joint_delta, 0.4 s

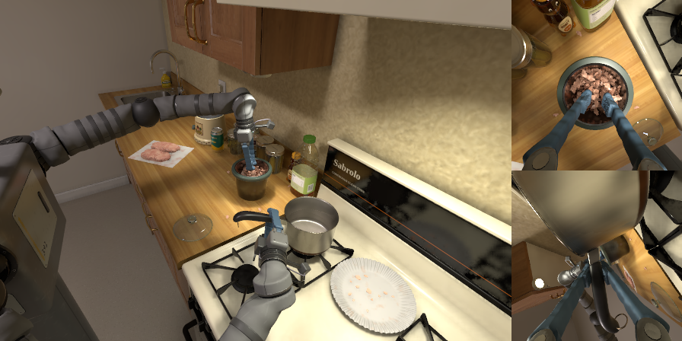R joints 41 40 -35 91 -75 46 -145, 660 -107 151, 45 89 -7, -29 8 -95, 11. L joints 99 20 -93 47 -117 106 -42, 728 194 143, 11 -8 -99, -58 -82 0, 22. Camera 355 -624 704, 36 75 -55, 91 -42 2

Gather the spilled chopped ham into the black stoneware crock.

R500500501502499499494490 L513495496490502513489500
